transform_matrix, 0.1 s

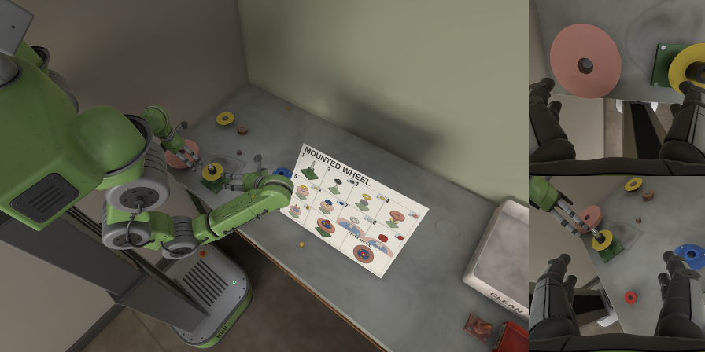R 362 -154 189, 17 76 -62, 82 -46 -33, 126, tips 18 -74 147, 18 74 147, -18 74 147, -18 -74 147. L 317 171 113, 15 8 -99, 2 -100 -8, 126, tips 18 91 136, 18 -90 136, -18 -91 136, -18 90 136. Base. Camera 21 -627 1017, 38 42 -82, 65 -76 -8
right matrix: 0.540 0.824 0.171 0.362 0.458 -0.459 0.762 -0.154 0.706 -0.333 -0.625 0.189; gripper: 0.126; thumb: 0.018 -0.074 0.147; index: 0.018 0.074 0.147; middle: -0.018 0.074 0.147; ring: -0.018 -0.074 0.147
left matrix: 0.989 0.024 0.145 0.317 0.012 -0.997 0.082 0.171 0.147 -0.079 -0.986 0.113; gripper: 0.126; thumb: 0.018 0.091 0.136; index: 0.018 -0.090 0.136; middle: -0.018 -0.091 0.136; ring: -0.018 0.090 0.136
base: 0.000 0.000 0.000

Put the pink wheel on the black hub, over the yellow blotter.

left matrix: 0.968 0.182 0.173 0.325 0.167 -0.981 0.097 0.192 0.188 -0.065 -0.980 0.115; middle: -0.018 -0.090 0.136
